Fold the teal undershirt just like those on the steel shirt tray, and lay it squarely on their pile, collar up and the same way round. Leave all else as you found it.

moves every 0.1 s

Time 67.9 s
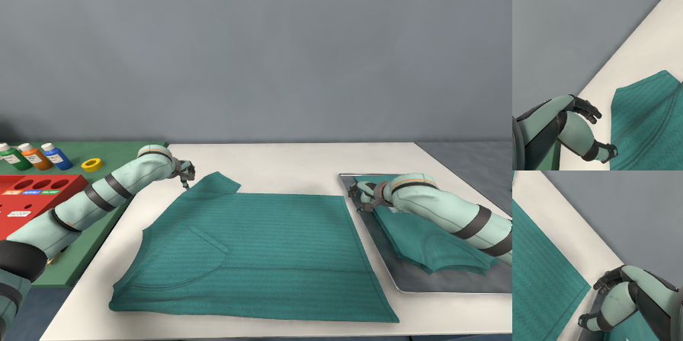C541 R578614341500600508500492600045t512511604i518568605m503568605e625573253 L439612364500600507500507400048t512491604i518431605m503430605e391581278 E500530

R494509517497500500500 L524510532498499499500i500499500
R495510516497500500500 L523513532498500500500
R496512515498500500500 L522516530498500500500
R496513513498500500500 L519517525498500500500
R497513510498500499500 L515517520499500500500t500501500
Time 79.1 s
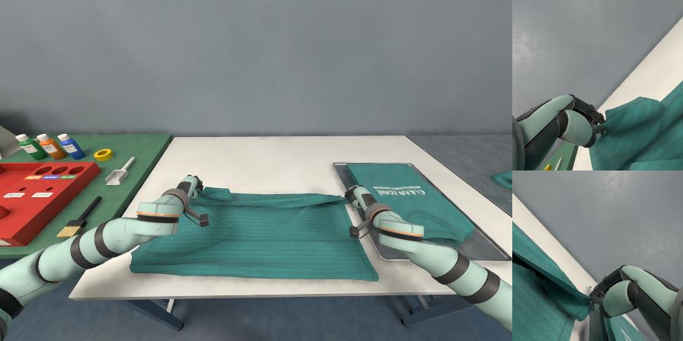C541 R576615346500582557499443582000t511539602i516547604m504546604e621593242 L453603342500588547500547412000t512462602i520454605m505451605e386590269 E500530

R499499510 L499498509 B489500500
R499498508 L500498508 B491500500
R500498505 L500499506 B494500500
R500498504 L500499504 B496500500
B497500500
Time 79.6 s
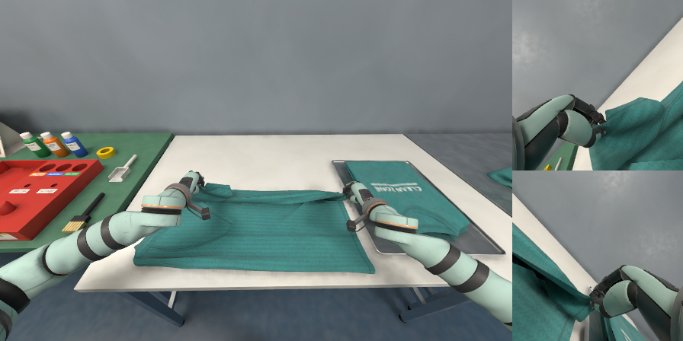C541 R576615350500582557499443582000t511539602i516547604m504546604e620593245 L453603346500588547500547412000t512462602i520454605m505451605e387589270 E500530

hold
hold
hold
hold
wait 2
R500497497501500500500 L499498496501500500500
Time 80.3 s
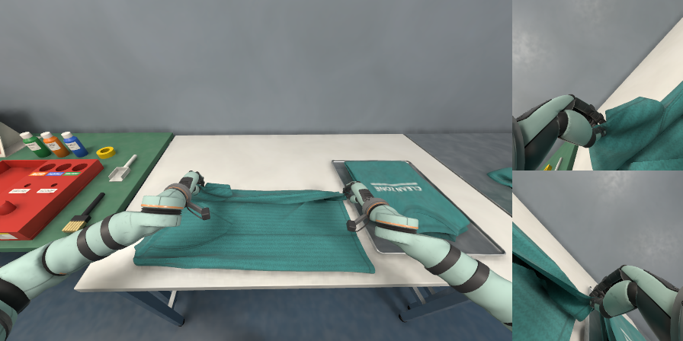C541 R576615349500582558500442582000t511539602i516547604m504546604e620593245 L453603345500588547500547412000t512462602i520454605m505451605e387589269 E500530

R500497495502500500500 L498498493502500500500
R500496494503500500500 L498499490503500500500
R500495492504500500500 L497499487504500500500
R500496490505500500500 L497498484506500500500
R500497489506500500500 L497499483506500499500
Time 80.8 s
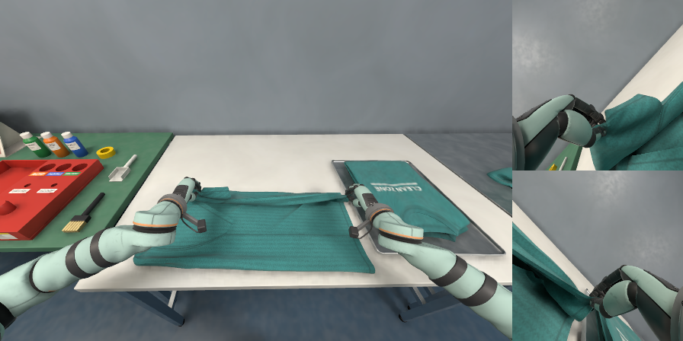C541 R576614346500577563499437577000t511539602i516547604m504546604e620595240 L452603339500584554500554416000t512462602i520454605m505451605e385591265 E500530

R500498489506500500500 L497500483506500499500
R500499488505500500500 L497500483507500500500
R500500488504500500500 L498504484507500500500e495505487
R500501489503501500500 L498507485506500500500e496505488
R500501490503501500500 L498508488505500500500e498506488
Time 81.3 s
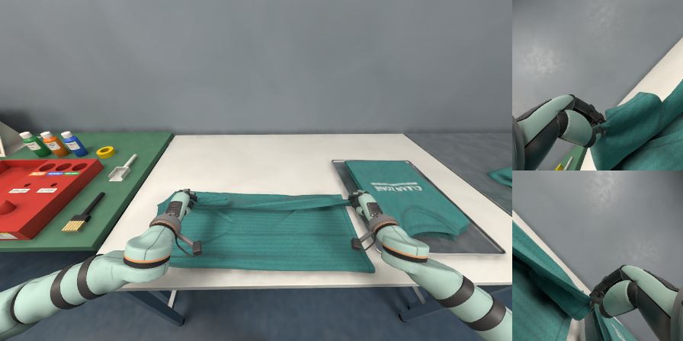C541 R576614340500572569500431572000t511539602i516547604m504546604e619600232 L450605331500577564500564423000t512462602i520454605m505451606e381594256 E500530

R500502492502500500500 L499508491504500500500e499506490
R500502494502500500500 L500507493503500500500e500504493
R500502496 L499505495
R500500498 L499502497
hold
